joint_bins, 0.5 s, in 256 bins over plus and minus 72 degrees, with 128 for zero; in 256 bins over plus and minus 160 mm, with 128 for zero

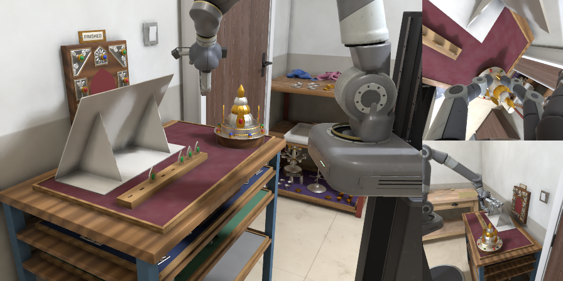R joints 7 6 -22 119 -44 49 62, 454 -329 244, 7 -47 -88, 13 -87 48, 14, tips 0 -11 175, 30 126 155, 0 26 179, -30 127 155. Torso joints 763. Base. Camera 409 871 486, 2 -94 -34, -100 -2 0

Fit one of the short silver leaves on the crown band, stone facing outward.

129 111 126 145 161 100 52 24 128 128 128 128 128 128 128 128 128 128 128 128 128 128 128 128
